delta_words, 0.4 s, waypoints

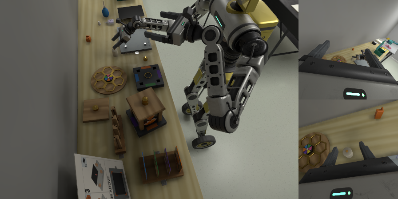R -237 874 1003, -75 64 -15, -19 0 98, 66. L 22 447 612, -86 15 49, 49 -6 87, 110. Base. Camera 972, -1 84 54, 100 1 0

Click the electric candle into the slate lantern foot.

R right 4 near 10 tipaway 0 L right 1 down 1 B500500500
